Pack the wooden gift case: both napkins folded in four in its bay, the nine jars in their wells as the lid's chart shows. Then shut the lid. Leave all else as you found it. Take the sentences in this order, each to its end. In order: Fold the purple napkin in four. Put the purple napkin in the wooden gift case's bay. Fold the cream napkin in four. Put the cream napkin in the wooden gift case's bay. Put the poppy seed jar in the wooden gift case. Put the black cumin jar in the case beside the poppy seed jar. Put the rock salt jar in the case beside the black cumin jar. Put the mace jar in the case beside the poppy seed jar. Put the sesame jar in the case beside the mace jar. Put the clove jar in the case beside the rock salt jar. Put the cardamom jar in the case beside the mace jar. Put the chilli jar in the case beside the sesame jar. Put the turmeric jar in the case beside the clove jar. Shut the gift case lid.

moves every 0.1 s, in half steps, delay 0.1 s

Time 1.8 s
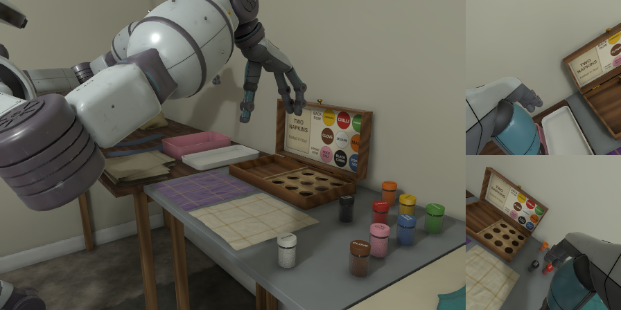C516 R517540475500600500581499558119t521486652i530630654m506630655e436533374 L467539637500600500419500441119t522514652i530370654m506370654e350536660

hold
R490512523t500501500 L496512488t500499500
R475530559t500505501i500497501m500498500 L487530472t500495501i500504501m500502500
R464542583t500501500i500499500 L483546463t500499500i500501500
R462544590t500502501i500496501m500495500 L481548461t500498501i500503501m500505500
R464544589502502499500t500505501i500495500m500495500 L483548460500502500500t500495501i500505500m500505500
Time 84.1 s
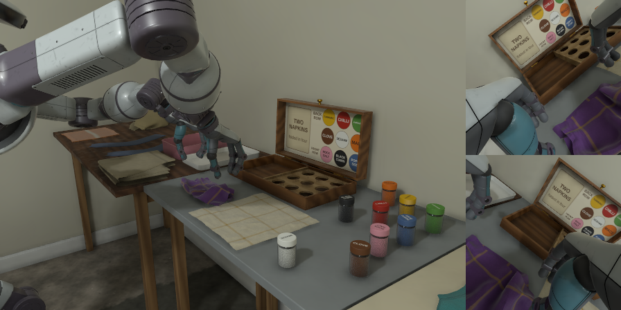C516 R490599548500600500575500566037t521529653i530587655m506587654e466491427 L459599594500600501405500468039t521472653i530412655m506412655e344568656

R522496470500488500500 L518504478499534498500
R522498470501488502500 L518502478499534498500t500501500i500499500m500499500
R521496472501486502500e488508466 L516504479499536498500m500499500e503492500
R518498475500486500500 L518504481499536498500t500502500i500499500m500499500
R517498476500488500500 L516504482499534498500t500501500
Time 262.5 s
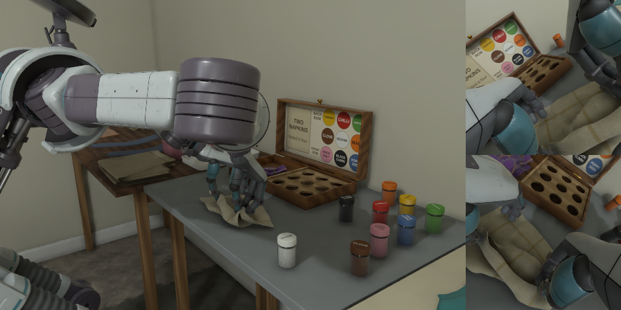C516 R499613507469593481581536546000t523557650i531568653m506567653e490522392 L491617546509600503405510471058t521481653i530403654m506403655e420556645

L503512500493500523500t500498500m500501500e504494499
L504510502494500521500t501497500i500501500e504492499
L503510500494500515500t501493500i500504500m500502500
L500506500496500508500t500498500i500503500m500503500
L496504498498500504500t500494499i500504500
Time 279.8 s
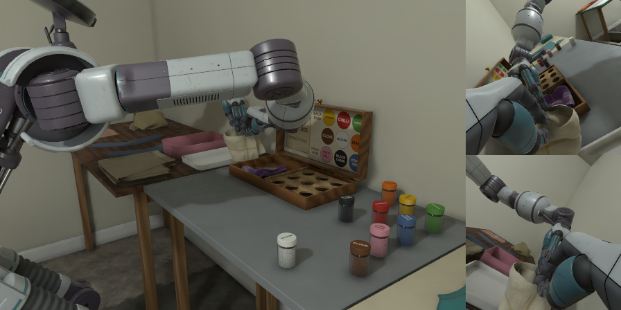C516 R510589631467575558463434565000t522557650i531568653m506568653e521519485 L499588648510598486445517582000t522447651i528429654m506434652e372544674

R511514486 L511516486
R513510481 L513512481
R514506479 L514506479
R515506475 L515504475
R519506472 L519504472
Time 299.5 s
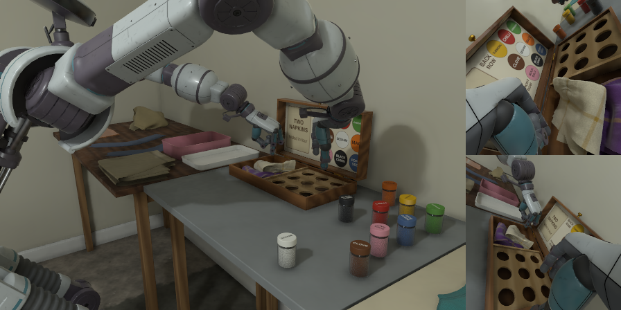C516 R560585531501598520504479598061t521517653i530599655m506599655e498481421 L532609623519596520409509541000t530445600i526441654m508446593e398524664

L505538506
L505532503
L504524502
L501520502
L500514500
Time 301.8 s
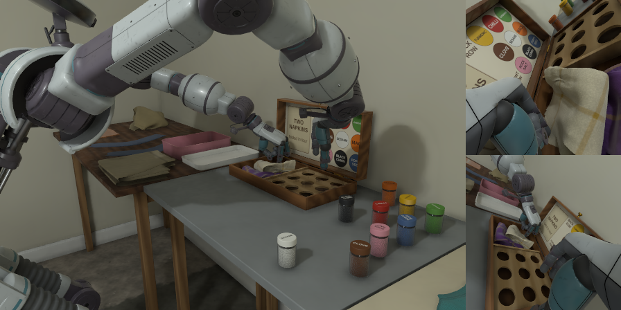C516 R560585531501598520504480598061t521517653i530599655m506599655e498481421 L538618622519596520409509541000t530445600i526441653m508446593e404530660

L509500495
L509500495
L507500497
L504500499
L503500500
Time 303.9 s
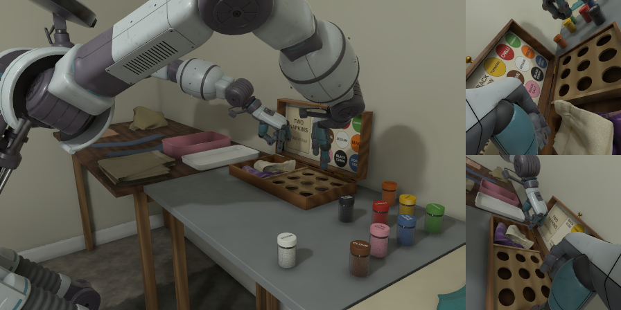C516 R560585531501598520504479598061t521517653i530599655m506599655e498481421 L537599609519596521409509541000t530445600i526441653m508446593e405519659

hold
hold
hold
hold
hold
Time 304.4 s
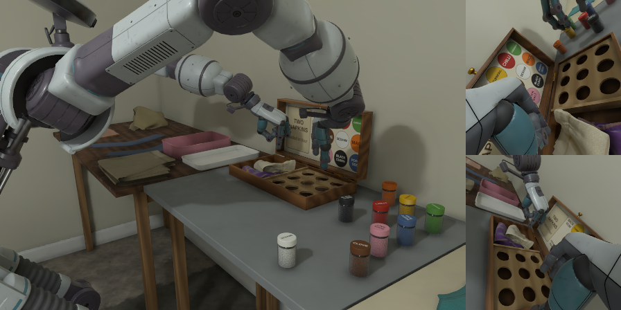C516 R560585531501598520504480598061t521517653i530599655m506599655e498481421 L536596606519596521409509541000t530445600i526441653m508446593e405517659

L498506520
L497514538
L499522547
L500526541
L500528538e492512506
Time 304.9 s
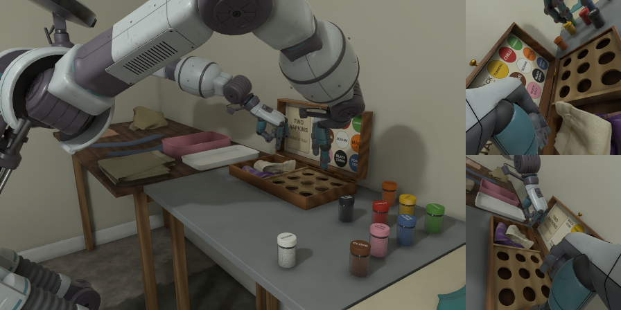C516 R560585531501598520504479598061t521517653i530599655m506599655e498481421 L536599613519596520409509541000t530445600i526441654m508446593e403520661

L499528534e494510505
L500530528e495512504
L499534524
L500538523
L500544523
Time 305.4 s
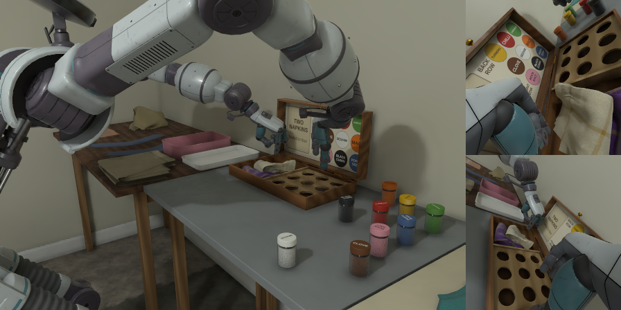C516 R560585531501598521504479598061t521517653i530599655m506599655e498481421 L536607621519596520409509541000t530445600i526441654m508446593e401524662

L501544517
L500540510
L501532504
L500526503e507508497
L500516500e507502497
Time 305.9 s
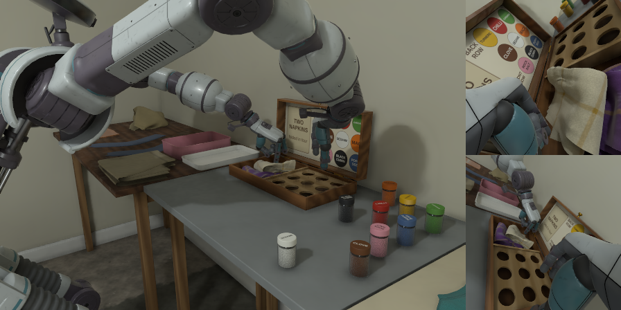C516 R560585531501598520504480598061t521517653i530599655m506599655e498481421 L536617624519596520409509541000t530445600i526441654m508446593e402529662

L502508499
L502504499
hold
hold
L504502499
L510502500
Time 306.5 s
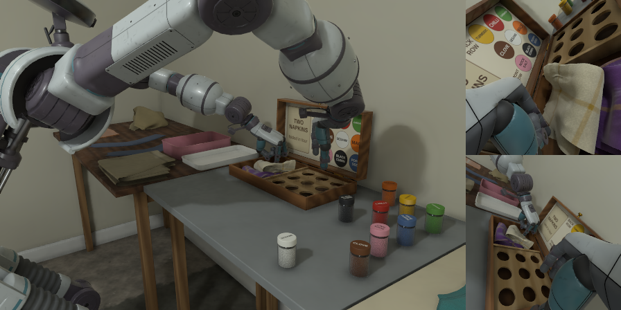C516 R560585531501598520504479598061t521517653i530599655m506599655e498481421 L536619624519596520409509541000t530445600i526441653m508446593e402530662

L514502499i500501500
L514502499i500500501
L514502499i500499500
L513502497
L513502497i500499501
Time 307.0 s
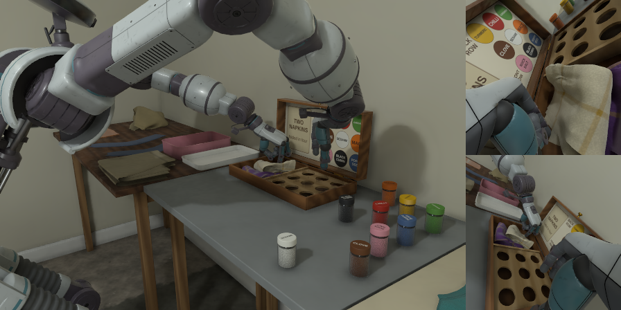C516 R560585531501598520504480598061t521517653i530599655m506599655e498481421 L539619623519596520409509541000t530445600i526443652m508446593e405530660

L512502496i500499501
L509502495i500500501
L509502495i499498501
L509502492
L511502491i499496501
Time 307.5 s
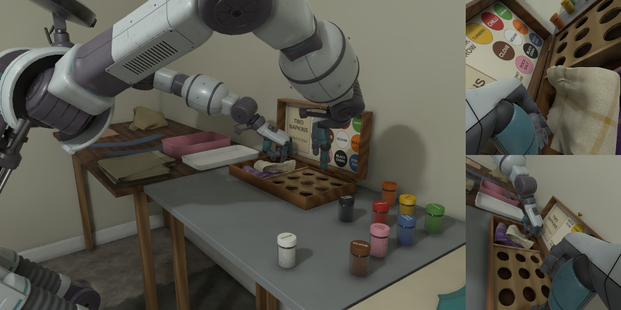C516 R560585531501598520504480598061t521517653i530599655m506599655e498481421 L542619622519596520409509541000t530445600i526442653m508446593e408531658

L511502488
L511502488
L508502491i499494502
L506500495i499494502
L503496497
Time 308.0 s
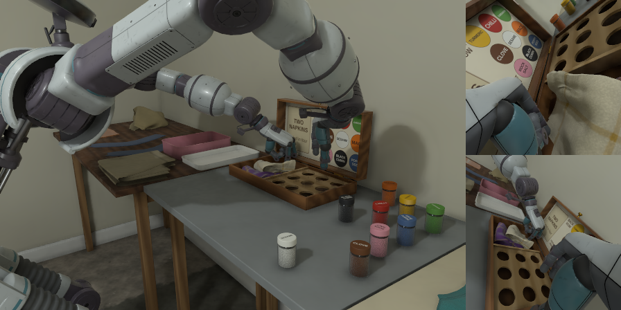C516 R560585531501598520504480598061t521517653i530599655m506599655e498481421 L544619620519596520409509541000t530445600i525437654m508446593e410531657

L500490500i499497500
L498482501i501506498
L497476500i500503500e498480501
L497474497i500500501
L497472493i500502500
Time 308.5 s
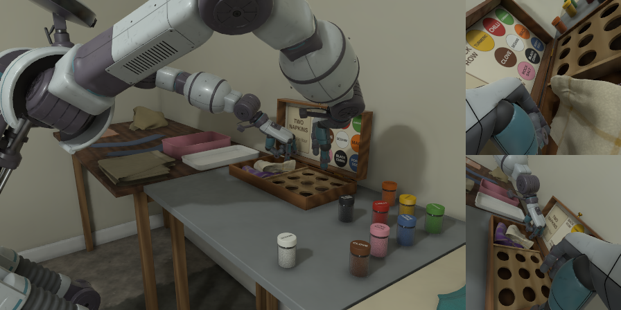C516 R560585531501598521504479598061t521517653i530599655m506599655e498481421 L544614619519596521409509541000t530445600i525437655m508446593e410528657

L494474487
L492470481
L490466475
L489464470
L487462464e497472500
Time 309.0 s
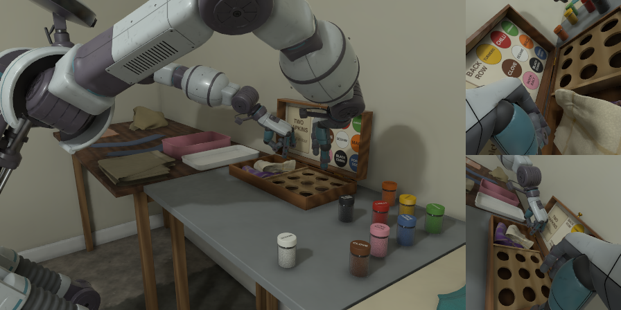C516 R560585531501598521504479598061t521517653i530599655m506599655e498481421 L542606614519596521409509541000t530445600i526440654m508446593e408524658

L484460461e499470498
L483456457e500470497
L483458457e500474497
L487474472e500480497
Le502494499
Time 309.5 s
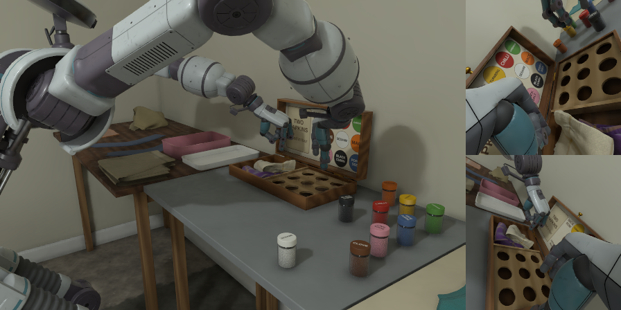C516 R560585531501598520504480598061t521517653i530599655m506599655e498481421 L538597604519596521409509541000t530445600i526440654m508446593e408518657

hold
hold
hold
hold
L493506523503500503500
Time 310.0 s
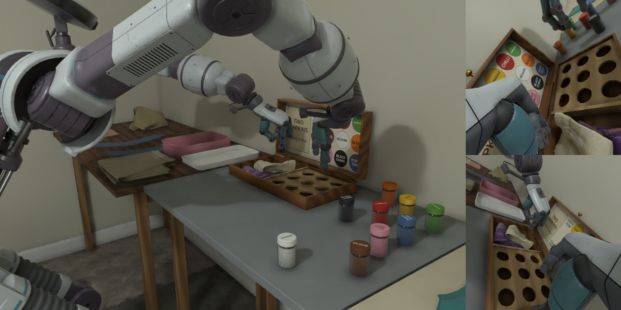C516 R560585531501598520504480598061t521517653i530599655m506599655e498481421 L538596604519596521409509541000t530445600i526440654m508446593e408517657

L491512549505500503500
L489516560507498502500
L489520553507498502500e483502511
L490524544508500504500e489496506
L493526539510500502500
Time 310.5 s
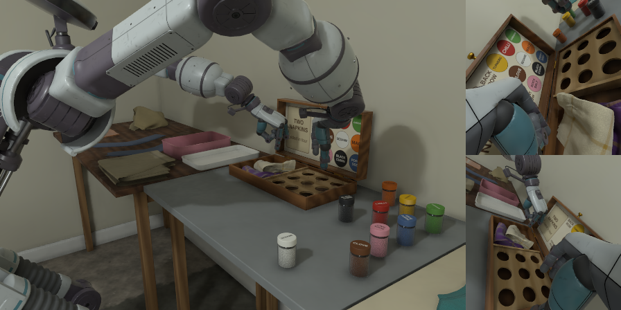C516 R560585531501598520504480598061t521517653i530599655m506599655e498481421 L535600617516595526409504541000t530445600i526440654m508446593e404517660

L495530535510500502500
L497530531508500504500
L498538530
L497546525
L498550520e500526503
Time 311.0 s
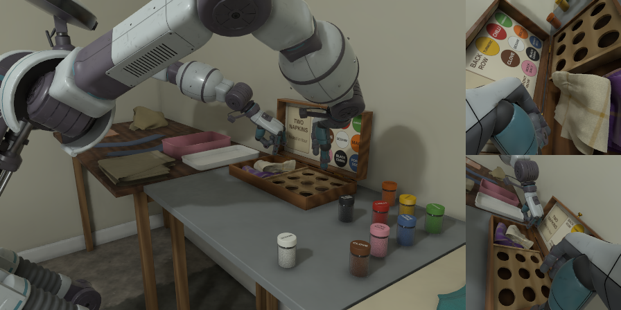C516 R560585531501598521504479598061t521517653i530599655m506599655e498481421 L534610625514594531409500541000t530445600i526440654m508446593e403522661

L500546513e503524500
L501536507e504520499
L498528501e504518499
L502516499e500510500
L503512497e502506499
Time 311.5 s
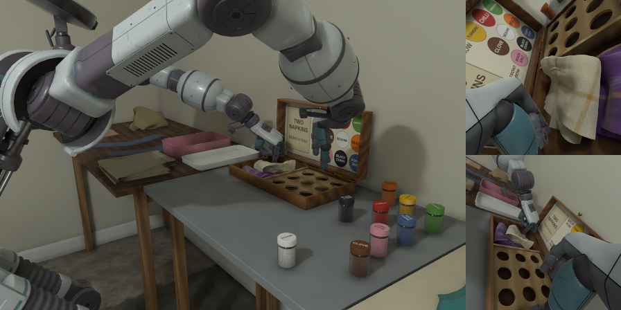C516 R560585531501598520504480598061t521517653i530599655m506599655e498481421 L534618627514594531409500541000t530445600i526440654m508446593e404526661

L507506497e511504494
L513504494e514502491
L517504492
L517504492
L515504493i500499500
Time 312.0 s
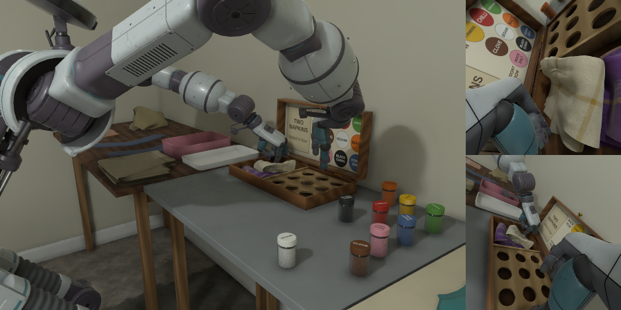C516 R560585531501598520504480598061t521517653i530599655m506599655e498481421 L537619626514594531409500541000t530445600i526442653m508446593e407527659

L513504494
L512504493i499496501
L511502494i499495502
L511502494i499494502
L509504495
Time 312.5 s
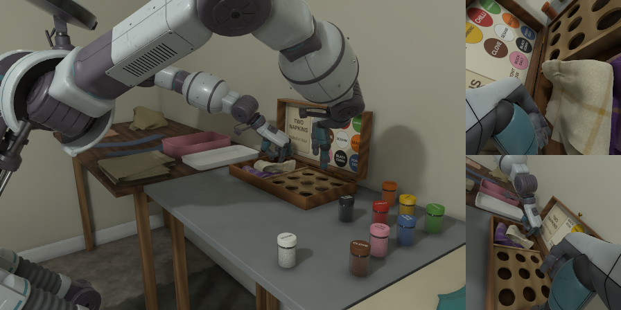C516 R560585531501598520504480598061t521517653i530599655m506599655e498481421 L540619624514594531409500541000t530445600i526442653m508446593e410527657

L509504495i499495502
L507504497i499493502
L506504498i499495502
L506504498i500499500
hold
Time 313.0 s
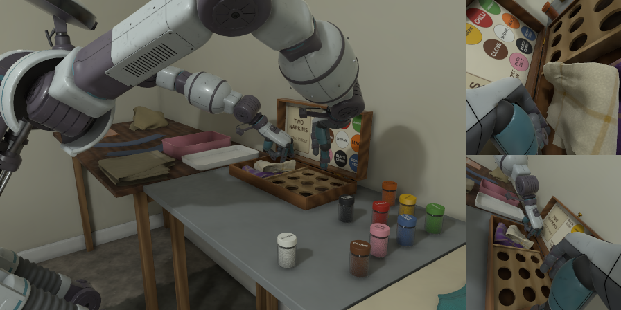C516 R559585531501598520504479598061t521517653i530599655m506599655e498481421 L542619624514594531409500541000t530445600i526440654m508446593e411528656

L503504497i500499500
Li500499500
L502504499i500501500
Li500499500
Li500499500
Li500501499
Li500501500
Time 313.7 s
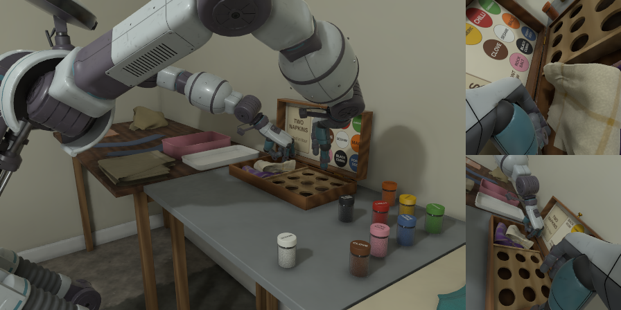C516 R560585531501598520504479598061t521517653i530599655m506599655e498481421 L542619623514594531409500541000t530445600i526441653m508446593e412528656

L499502498
L497494500i501504499
L497484500
L496476501i500501500e493480503
L491476502i499498501e491478505
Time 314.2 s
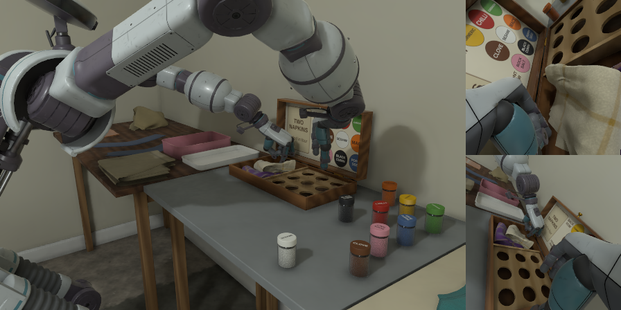C516 R560585531501598520504480598061t521517653i530599655m506599655e498481421 L542617623514594531409500541000t530445600i527444652m508446593e411527656

L485476504496500498500i499497501
L482476507493500495500
L476474509492500496500
L470476511492500496500
L462476513492500496500
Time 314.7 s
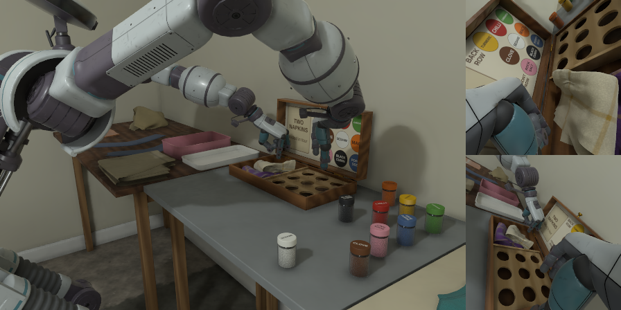C516 R560585531501598521504479598061t521517653i530599655m506599655e498481421 L536610625517595527409505541000t530446600i526440654m508446593e403523661

L456476515491500495500
L450476517491502495500e438490532
L445478521492502496500e437490530
L441476522492500496500e430492531
L441478519490500498500e430492528
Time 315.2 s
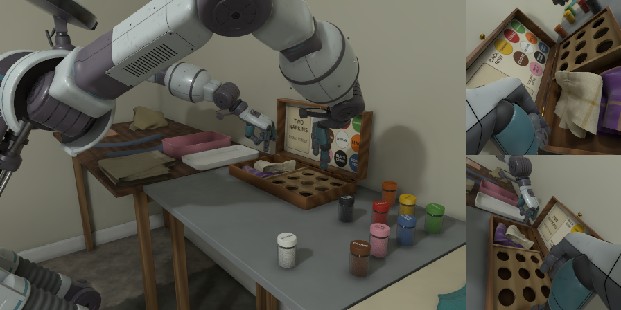C516 R560585531501598521504479598061t521517653i530599655m506599655e498481421 L525604629521596520410511541000t530446600i526440654m508446593e390522668

L462484513493500498500
hold
hold
hold
L500502500
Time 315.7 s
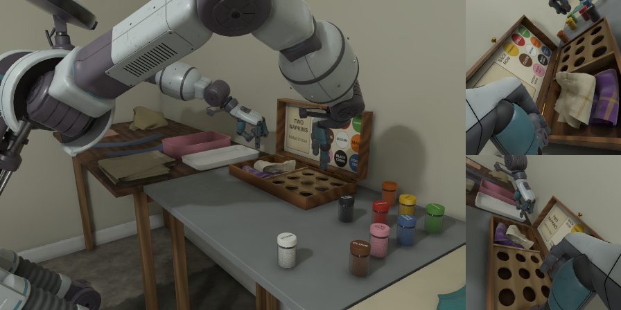C516 R560585531501598521504479598061t521517653i530599655m506599655e498481421 L518602631523596517410514540000t530446600i526440654m508446593e381521672

hold
hold
L498500501
hold
hold
hold
